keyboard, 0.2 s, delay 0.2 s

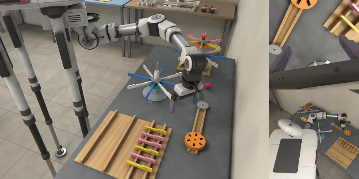R 210 591 652, -4 100 7, -90 0 -44, 110. Base. Camera 1538, 0 61 79, 100 1 0

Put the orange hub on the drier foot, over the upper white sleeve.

> d15 f27 s29 k2 e6
